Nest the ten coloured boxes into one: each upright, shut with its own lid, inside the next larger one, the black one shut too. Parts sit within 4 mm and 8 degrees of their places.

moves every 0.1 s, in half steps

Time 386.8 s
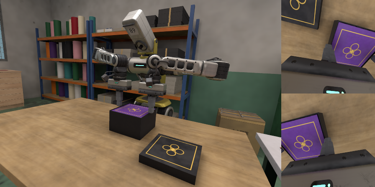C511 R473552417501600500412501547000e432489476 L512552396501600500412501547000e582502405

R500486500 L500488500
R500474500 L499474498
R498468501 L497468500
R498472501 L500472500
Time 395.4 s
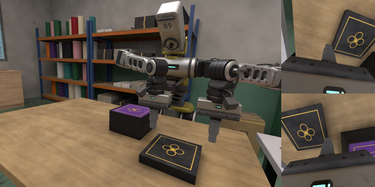C511 R511559369501600500411501545000e477495433 L555558348501600500410501544000e620507379

R471526481499506503500 L470528466498508501500e462502489
R484516491 L482518480498504501500e476500493
R493512495500502500500 L490510490
R495506496 L495508496
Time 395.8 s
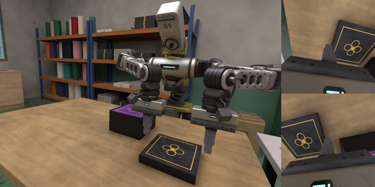C511 R506563367500600500412500548000e478498433 L550563343501600500412501548000e614508378

R499504498
R500502500 L499502498500502500500
L500502500
hold
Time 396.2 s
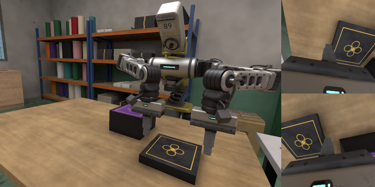C511 R506564367500600500412500548000e478499433 L550564342500600500412501548000e613508378

hold
hold
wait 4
R500512500 L501512502
R500524500498500501500 L501524502
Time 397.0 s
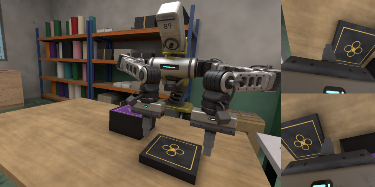C511 R506565367500600500412500548000e478499433 L550565343500600500412500548000e613508378

R501534502 L500532500501500502500
R501534502 L500534500
R500528500 L500526500
R500518500 L500518500
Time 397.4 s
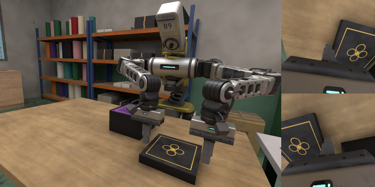C511 R506572367500600499412500548000e479503432 L550572343500600500412500548000e613511378

R500510500 L500510500
R502506499 L500508500
R505504497 L496504502
R507502496 L493502504
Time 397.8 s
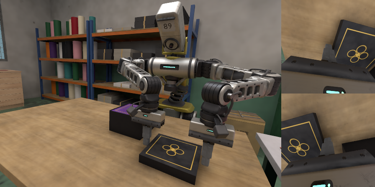C511 R507573366500600499412500548000e479504432 L550573343499600500412500548000e613512378

R509500495 L491500505
R507498496 L491500505
R505500497
R502498499 L498498501
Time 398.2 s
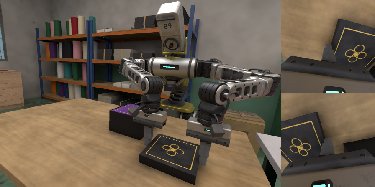C511 R508573366500600499412500548000e481504432 L548573344500600500412500548000e612512378

R502488499 L500488500
R500472500 L500472500
R499448503 L497448504
R497428506 L495428507
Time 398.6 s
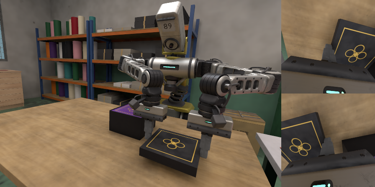C511 R508567366500600499412500548000e480501432 L548567344500600500412500548000e613510378

R490418515 L488416516e501462497
R482416526 L481416527
R470424541 L469424542
R460436556 L458438557
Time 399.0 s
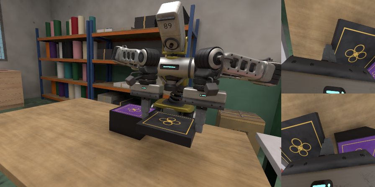C511 R504550371499600499412500548000e471490436 L545550349500600500412500548000e611503377

R451456573 L448456572
R444472581e413466562 L442472582500498500500
R440486586 L438486587
R441494587 L439494588
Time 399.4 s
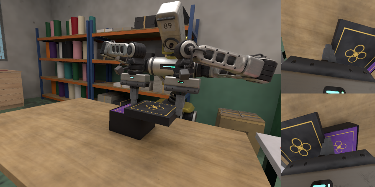C511 R491543390499600499412500548000e453483449 L532543368500600499412501547000e604501376

R440498590 L437498589e445496496
R441500587 L439500588e443494500
R442502585 L441500583e437492503
R447504577 L444502577
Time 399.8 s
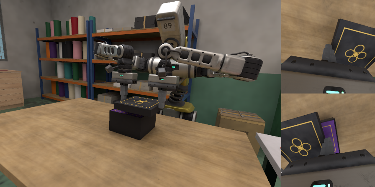C511 R478543408500600499412500548000e438482466 L519543387500600499412501547000e591499376

R459504562502498499500 L456504561
R471506546 L469508547
R483508528 L481508527
R490508515 L488508516
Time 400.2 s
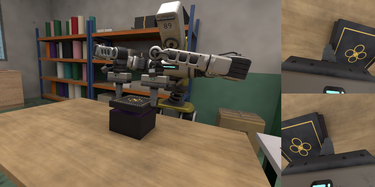C511 R472544417500600499412500547000e432484477 L513544395500600499412501547000e582500377

R497508506 L494506506
R499506503 L498506501
hold
R502504499 L499502498
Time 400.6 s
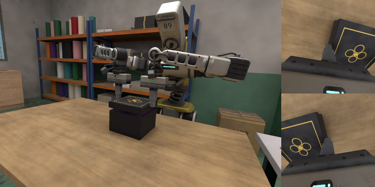C511 R472545418500600499412500547000e432484478 L513545396500600500412500547000e582500377

hold
hold
hold
R503508501500502500500 L501508497
R503518501 L501516497501502502500
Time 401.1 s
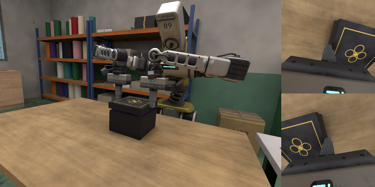C511 R472546418499600499412500548000e432485478 L513546396500600499412500547000e582501377

R504526500 L501524497
R502528499 L500526500
R502526499 L500526500
R502524499 L500524500
